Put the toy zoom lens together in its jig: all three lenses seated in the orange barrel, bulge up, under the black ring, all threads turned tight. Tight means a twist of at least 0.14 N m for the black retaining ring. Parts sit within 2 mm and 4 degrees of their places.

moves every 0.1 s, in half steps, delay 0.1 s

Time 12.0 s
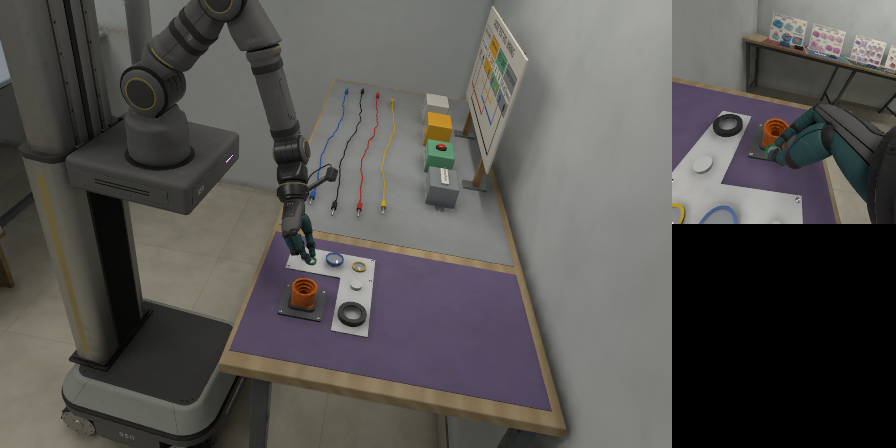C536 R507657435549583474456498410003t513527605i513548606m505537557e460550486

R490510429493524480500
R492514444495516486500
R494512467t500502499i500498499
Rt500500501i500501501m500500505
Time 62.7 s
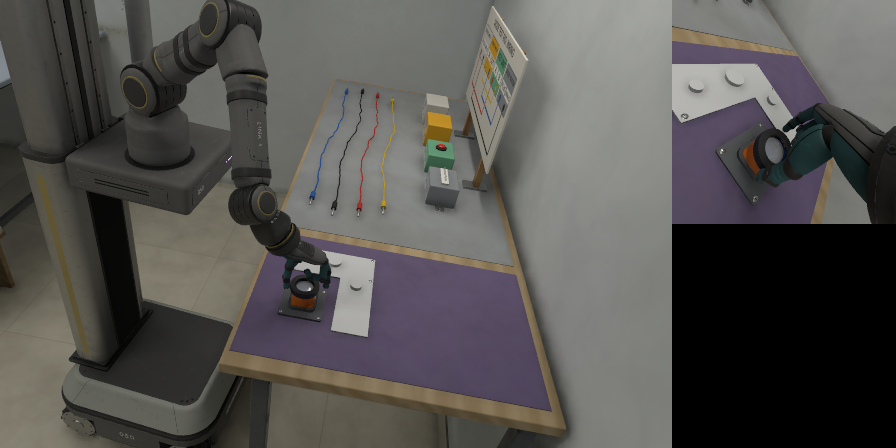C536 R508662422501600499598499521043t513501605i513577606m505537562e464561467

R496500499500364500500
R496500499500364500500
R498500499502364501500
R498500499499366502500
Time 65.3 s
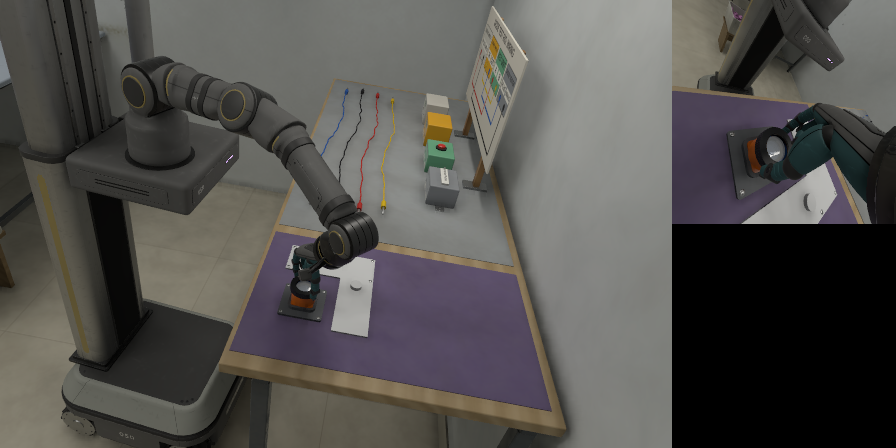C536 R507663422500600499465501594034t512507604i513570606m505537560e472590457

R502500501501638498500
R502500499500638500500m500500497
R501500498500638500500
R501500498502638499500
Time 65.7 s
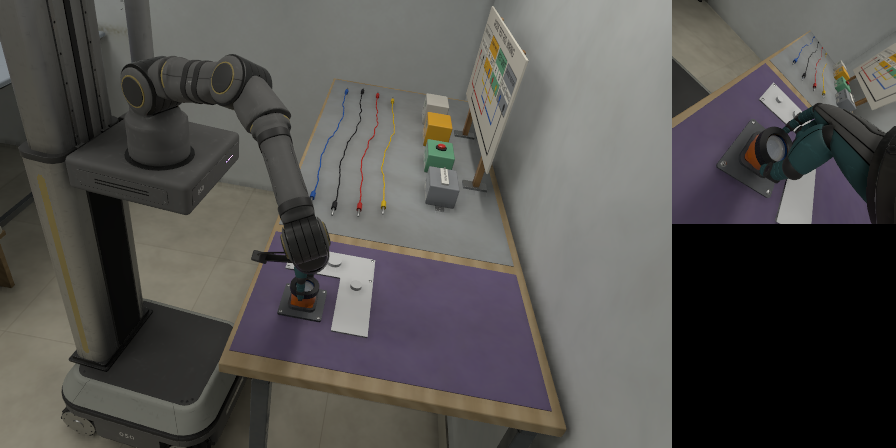C536 R507663422500600499542501591034t513507605i513569605m505537557e469576459

R501500498501638498500t500515499i501487499m500500498
R500500500501638498500
R500500500500638500500
R498500499502636501500m500501498
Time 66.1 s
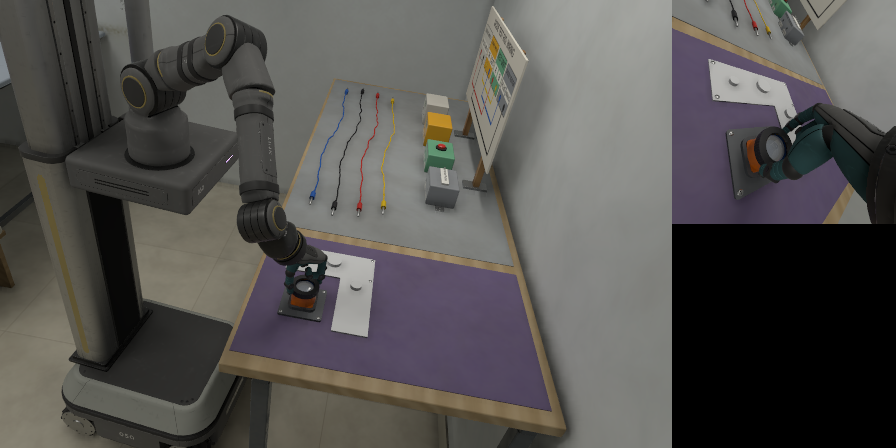C536 R508663422501600499590500543034t513506605i514569605m505537555e466566465

R501500498501636498500
R501502498501634498500
R498502499500628500500
R498502501502604501500
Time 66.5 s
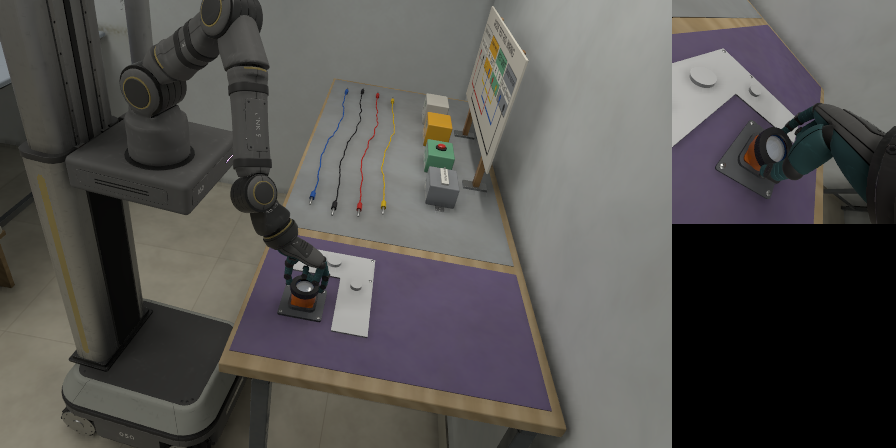C536 R507663422501600500591499458035t512506605i514569606m505538553e463555477

R498502501499578502500
R500500500499558502500
R502500501498548501500
R502500499498544499500
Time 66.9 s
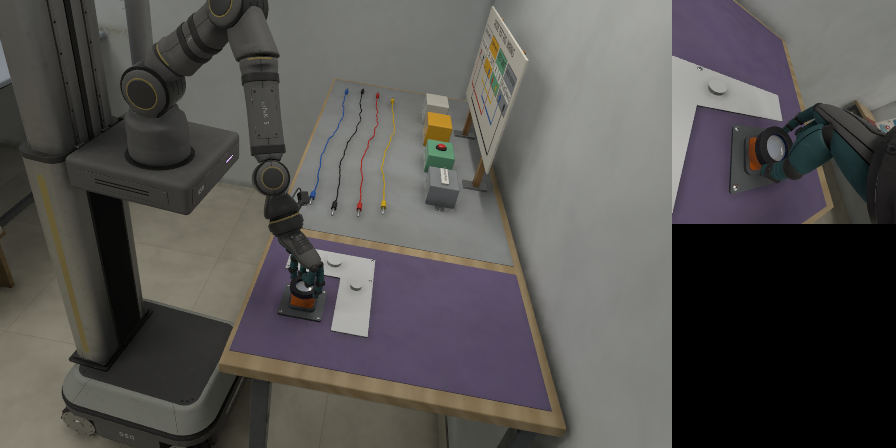C536 R507663422500600500562500421034t512507605i514570606m505538553e466555485

R502500499498544499500
R502500499500544500500
R501502498500546500500t503514499i500485498
R501500498500546500500
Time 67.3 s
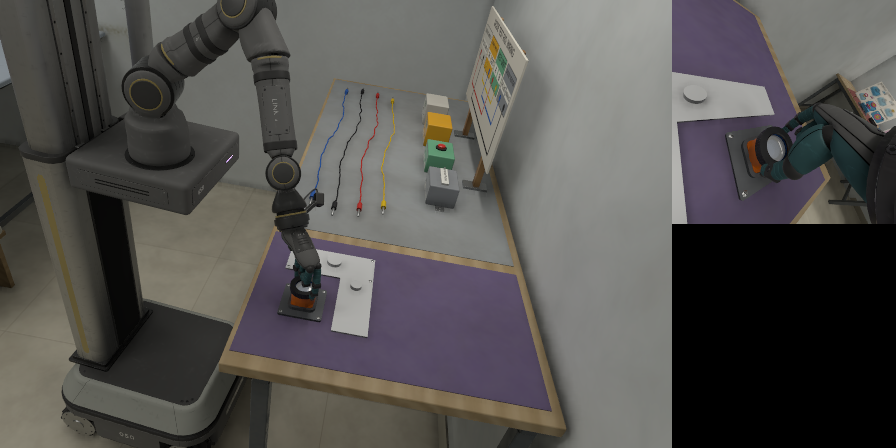C536 R507663422501600500542500409034t512507605i514570606m505538553e468557490

R500500500500546500500
R500500500500546500500
R500500500499550502500e517520515
R501500498499574502500
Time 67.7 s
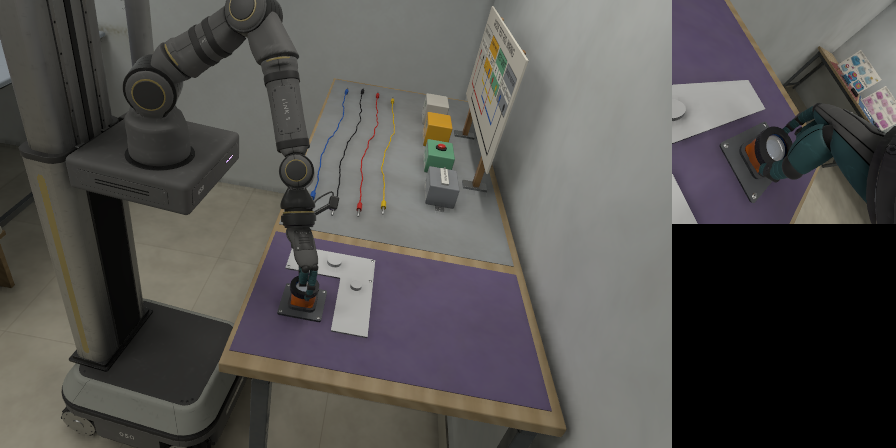C536 R507663422501600500514500401034t514507605i513570605m505538553e472561495

R501500498500604500500
R501500498500626500500t500514499i501486499
R500500500500636500500
R500502500500638500500
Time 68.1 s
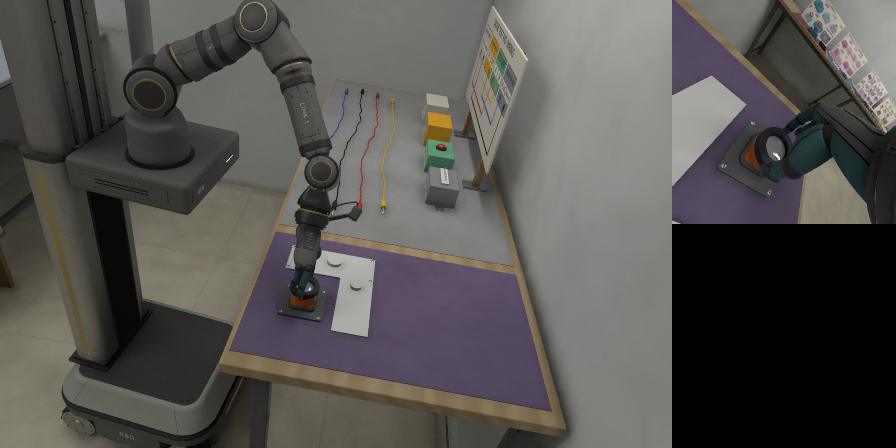C536 R507663422501600500457500410035t514507605i513569605m505538553e477569494

R500502500500638500500
R500502500500638500500
R500500500502638501500
R500500500502630501500
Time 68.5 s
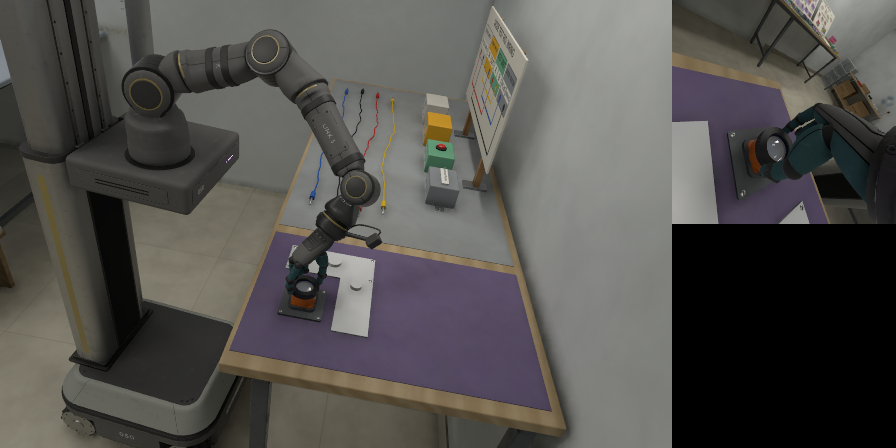C536 R507663422501600499406500467034t513507605i513570606m505538553e482583482

R500500500502620499500
R498500499502596499500
R498500499502570499500
R499500498502540501500
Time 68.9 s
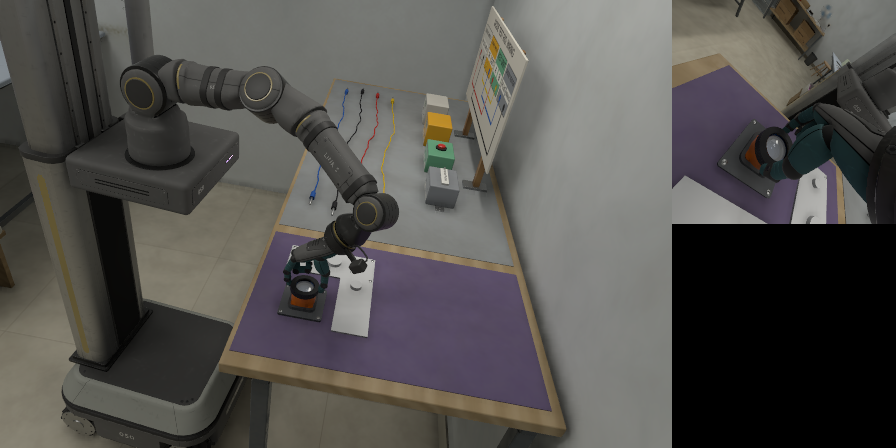C536 R507663422500600499405500531034t513507605i513570606m505538553e479592468

R501500498500520500500
hold
R500500500
hold
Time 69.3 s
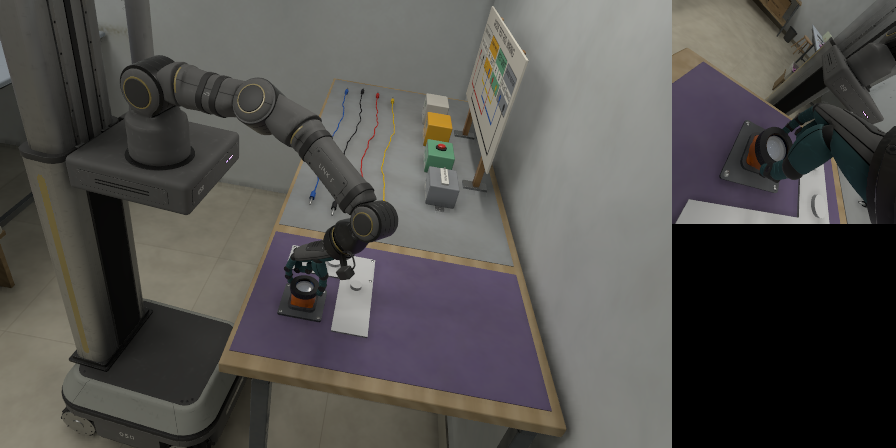C536 R507663422500600499410500543034t513507605i513570606m505538553e479594466

hold
hold
R500500500500498500500t500507500i500493500
R500498500500492500500t499500500i500499500
R501498498502468501500t500499500i500501500
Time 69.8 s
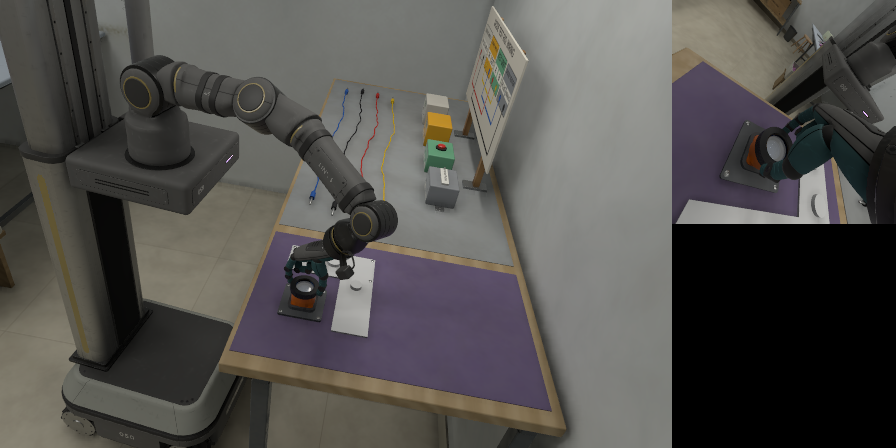C536 R507663422500600499410500543035t513507605i513570606m505538553e479594467

R501498498502438501500t500498500i500501500
R501500498502404501500t500498500i500502500
R500498500500380500500t500497500i500502500
R498498499500366500500t500497500i500505500m500499503
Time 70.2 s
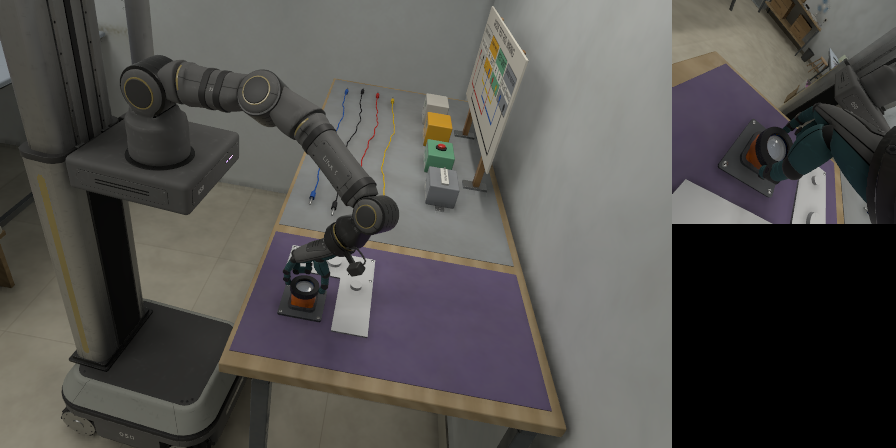C536 R507663422501600501400500508039t513504605i513573606m505538553e481587476

R498496499498360499500m500499506
R498498499498358501500m500499506
R500498500498358501500m500500505e466412572
R500498500498358501500m500500504
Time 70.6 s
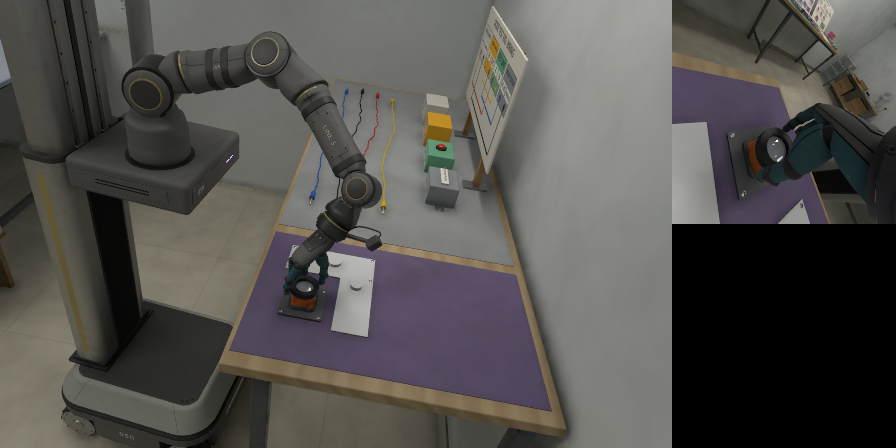C536 R507663422500600501424501435043t513502605i513577606m505537559e479573492

R502500501500358500500
R501500502500358500500
R501500502500360500500
R501500502501360498500
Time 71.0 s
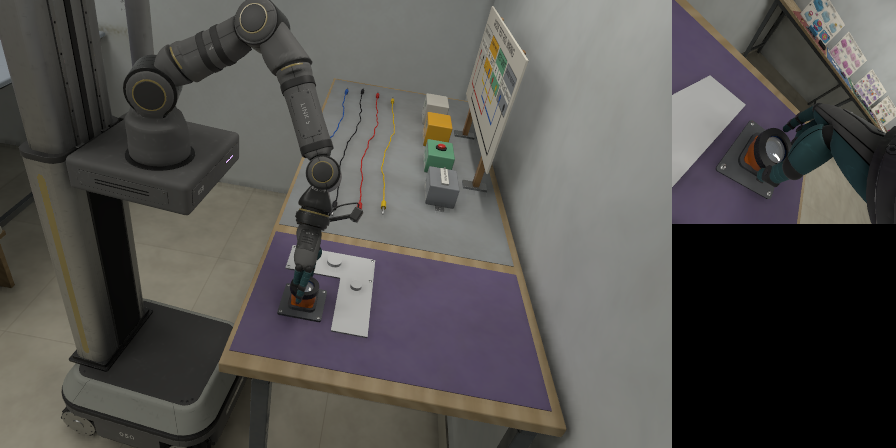C536 R507663421499600500495500400043t513501605i513577606m505537562e472561494

R499500502501360498500
R500500500501360498500e437458388
R502498499501360498500e438474382
R504496499501360498500
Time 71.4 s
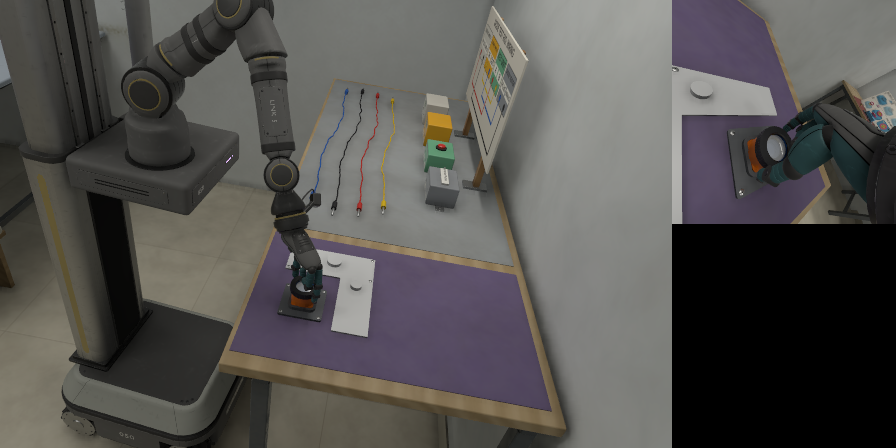C536 R507663422499600499568500427043t513501605i513577606m505537562e463554479

R502496501502360499500
R498500501504360499500
R494500500504360501500
R494502500504360501500
